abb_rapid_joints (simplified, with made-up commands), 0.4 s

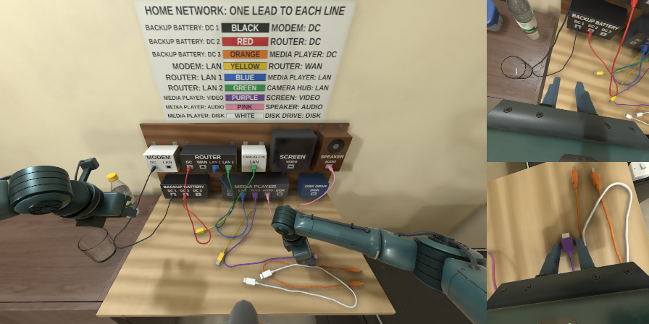R joints 53 31 -82 96 45 -109 155, 409 -216 18, -1 -50 -87, -100 1 0, 31. L joints 110 82 -115 133 64 -67 57, 416 318 219, 49 0 -87, 2 -100 0, 30. Torso joints 492. Base. Head 0 34. Camera 118 0 588, 83 0 -56, 0 -100 0
T_ROB_R: MoveAbsJ [53.0,31.2,-82.4,96.0,44.8,-108.9,154.6], v10, fine, tool0;
T_ROB_R: g_MoveTo 30.9;
T_ROB_L: MoveAbsJ [110.0,82.4,-114.8,133.1,64.3,-67.1,57.2], v10, fine, tool0;
T_ROB_L: g_MoveTo 29.9;
Set_torso [491.7];
Set_base [0.0,0.0,0.0];
Set_head [0.1,34.3];

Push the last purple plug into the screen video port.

T_ROB_R: MoveAbsJ [52.6,31.0,-82.6,95.5,44.4,-108.4,154.5], v10, fine, tool0;
T_ROB_L: MoveAbsJ [110.0,82.3,-114.8,133.0,64.4,-67.1,57.2], v10, fine, tool0;
